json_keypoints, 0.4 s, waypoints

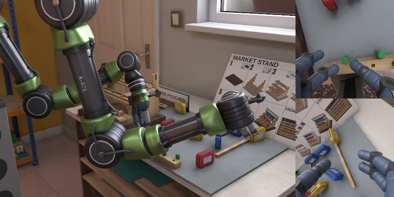R 477 -516 1009, 73 1 -68, -48 -70 -53, 45, tips 0 -32 146, 12 30 147, -12 30 147. L 400 -168 934, 13 3 -99, -44 -89 -9, 30, tips 0 17 146, 12 -43 150, -12 -16 147. Base. Camera -421 -873 1419, 73 60 -33, 63 -78 -3
{"right": {"points": [388.7, -517.0, 1091.1, 492.3, -493.2, 1026.6, 460.9, -538.6, 992.2], "thumb": [0.0, -31.9, 145.7], "index": [11.5, 30.2, 146.9], "middle": [-11.5, 30.3, 146.9]}, "left": {"points": [384.5, -171.9, 1053.0, 389.2, -190.1, 931.8, 411.3, -145.6, 936.3], "thumb": [0.0, 17.3, 145.5], "index": [11.5, -43.4, 149.6], "middle": [-11.5, -16.1, 146.8]}, "base": [0.0, 0.0, 0.000]}

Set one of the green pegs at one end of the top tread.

{"right": {"points": [388.7, -516.9, 1091.1, 492.2, -493.3, 1026.5, 461.0, -538.4, 992.3], "thumb": [0.0, -31.7, 145.7], "index": [11.5, 29.8, 146.8], "middle": [-11.5, 30.2, 147.0]}, "left": {"points": [384.7, -171.8, 1053.2, 386.0, -197.2, 931.3, 415.2, -138.2, 937.2], "thumb": [0.0, 17.2, 145.6], "index": [11.5, -79.1, 142.0], "middle": [-11.5, -15.9, 146.8]}}
